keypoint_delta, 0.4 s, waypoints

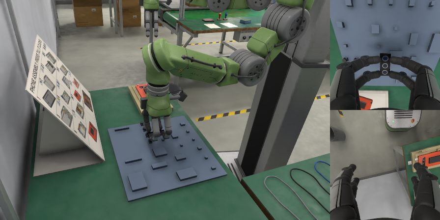R -51 324 1180, 0 100 0, 12 0 -99, 126, tips 18 -74 147, 18 74 147, -18 74 147, -18 -74 147. L -5 488 613, -1 100 -1, 34 0 -94, 17, tips 18 17 130, 18 -16 131, -18 -16 131, -18 17 130. Camera 537, 2 54 84, 100 -5 0

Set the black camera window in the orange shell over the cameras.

R500500500500500500500500500 L473486663496501516506500488t500498499i500505497m500505498r500495497
